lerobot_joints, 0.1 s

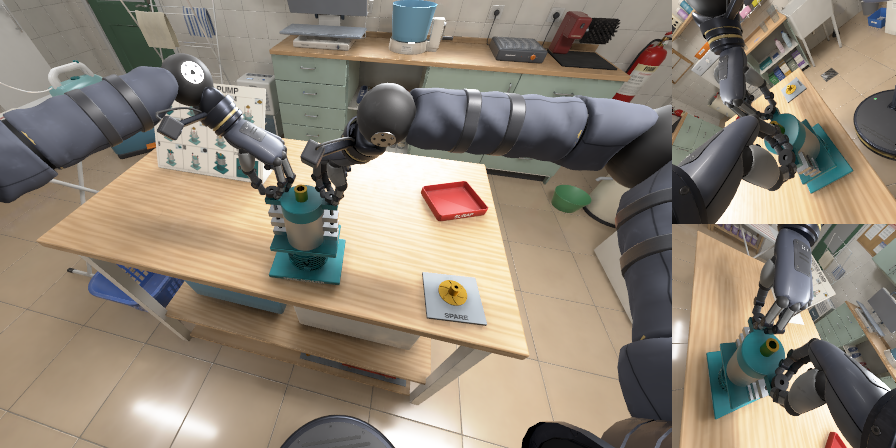R joints 100 36 -92 111 72 -66 51, 525 -42 238, 0 -1 -100, 86 51 -1, 17, tips 17 29 124, 24 62 125, 5 62 126, -9 40 61, -21 40 55. L joints 97 31 -91 75 127 -76 -63, 553 78 237, -1 1 -100, 25 97 1, 18, tips 16 -30 124, 24 -62 125, 6 -64 125, -10 -40 61, -21 -39 54. Torso joints 756. Base. Head -6 48. Camera 128 -8 587, 67 -7 -74, -11 -99 0
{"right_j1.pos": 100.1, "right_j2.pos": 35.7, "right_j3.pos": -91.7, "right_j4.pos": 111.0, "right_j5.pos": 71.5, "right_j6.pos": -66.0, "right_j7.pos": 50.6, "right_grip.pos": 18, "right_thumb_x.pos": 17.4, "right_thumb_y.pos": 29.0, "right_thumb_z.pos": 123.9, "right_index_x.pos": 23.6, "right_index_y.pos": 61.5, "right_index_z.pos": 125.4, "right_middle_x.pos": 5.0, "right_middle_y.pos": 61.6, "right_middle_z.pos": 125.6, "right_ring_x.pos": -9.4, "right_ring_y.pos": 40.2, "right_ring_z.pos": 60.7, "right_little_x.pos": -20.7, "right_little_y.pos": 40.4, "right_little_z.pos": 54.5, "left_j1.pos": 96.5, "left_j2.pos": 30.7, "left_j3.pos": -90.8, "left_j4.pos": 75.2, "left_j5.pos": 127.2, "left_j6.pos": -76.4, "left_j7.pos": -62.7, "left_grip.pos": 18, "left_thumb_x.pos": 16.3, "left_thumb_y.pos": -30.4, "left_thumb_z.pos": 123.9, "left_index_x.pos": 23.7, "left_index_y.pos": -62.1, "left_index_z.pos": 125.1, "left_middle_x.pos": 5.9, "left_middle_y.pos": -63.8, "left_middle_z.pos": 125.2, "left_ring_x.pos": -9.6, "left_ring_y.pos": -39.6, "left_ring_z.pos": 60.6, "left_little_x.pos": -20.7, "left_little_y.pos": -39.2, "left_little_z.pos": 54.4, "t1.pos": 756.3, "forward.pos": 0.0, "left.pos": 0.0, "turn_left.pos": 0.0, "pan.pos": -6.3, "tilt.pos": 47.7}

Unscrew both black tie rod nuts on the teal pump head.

{"right_j1.pos": 97.1, "right_j2.pos": 38.4, "right_j3.pos": -89.1, "right_j4.pos": 105.8, "right_j5.pos": 86.5, "right_j6.pos": -57.9, "right_j7.pos": 17.5, "right_grip.pos": 3, "right_thumb_x.pos": 17.5, "right_thumb_y.pos": 58.1, "right_thumb_z.pos": 111.9, "right_index_x.pos": 20.9, "right_index_y.pos": 45.1, "right_index_z.pos": 119.1, "right_middle_x.pos": 5.2, "right_middle_y.pos": 45.0, "right_middle_z.pos": 118.2, "right_ring_x.pos": -10.4, "right_ring_y.pos": 40.2, "right_ring_z.pos": 58.2, "right_little_x.pos": -20.8, "right_little_y.pos": 40.2, "right_little_z.pos": 53.1, "left_j1.pos": 99.4, "left_j2.pos": 37.1, "left_j3.pos": -94.2, "left_j4.pos": 87.3, "left_j5.pos": 119.1, "left_j6.pos": -61.0, "left_j7.pos": -37.4, "left_grip.pos": 2, "left_thumb_x.pos": 18.9, "left_thumb_y.pos": -60.1, "left_thumb_z.pos": 111.0, "left_index_x.pos": 21.2, "left_index_y.pos": -47.0, "left_index_z.pos": 119.0, "left_middle_x.pos": 5.5, "left_middle_y.pos": -47.9, "left_middle_z.pos": 118.2, "left_ring_x.pos": -9.7, "left_ring_y.pos": -39.8, "left_ring_z.pos": 59.0, "left_little_x.pos": -20.6, "left_little_y.pos": -39.1, "left_little_z.pos": 52.9, "t1.pos": 756.6, "forward.pos": 0.2, "left.pos": 0.0, "turn_left.pos": 0.0, "pan.pos": -6.3, "tilt.pos": 47.6}
